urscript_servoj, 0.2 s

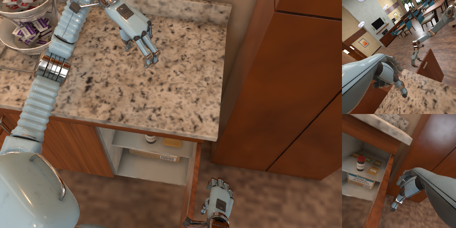R joints 36 54 -18 112 63 -64 14, 558 -135 778, -18 13 -98, 85 53 -9, 72, tips 16 45 128, 25 133 128, 6 133 127, -11 134 122, -28 137 106. L joints 94 67 -15 53 107 -115 -46, 559 281 1153, -1 -1 -100, -26 97 -1, 70, tips 16 -45 128, 26 -132 127, 7 -132 127, -9 -63 71, -21 -60 63. Torso joints 256. Camera 264 -251 1841, 32 39 -86, 81 -59 4
servoj([0.6245, 0.9373, -0.3213, 1.9559, 1.1067, -1.1148, 0.2500]) # right
rq_move(85) # right
set_thumb([0.016, 0.045, 0.128]) # right
set_index([0.025, 0.133, 0.128]) # right
set_middle([0.006, 0.133, 0.127]) # right
set_ring([-0.011, 0.134, 0.122]) # right
set_little([-0.028, 0.137, 0.106]) # right
servoj([1.6397, 1.1637, -0.2595, 0.9193, 1.8709, -2.0061, -0.8110]) # left
rq_move(89) # left
set_thumb([0.016, -0.045, 0.128]) # left
set_index([0.026, -0.132, 0.127]) # left
set_middle([0.007, -0.132, 0.127]) # left
set_ring([-0.009, -0.063, 0.071]) # left
set_little([-0.021, -0.060, 0.063]) # left
set_torso([0.256])

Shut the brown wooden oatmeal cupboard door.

servoj([0.6108, 0.9326, -0.3258, 1.9507, 1.0958, -1.1010, 0.2421]) # right
set_thumb([0.016, 0.044, 0.128]) # right
set_index([0.025, 0.133, 0.127]) # right
set_middle([0.006, 0.134, 0.127]) # right
rq_move(88) # left
set_little([-0.021, -0.061, 0.062]) # left
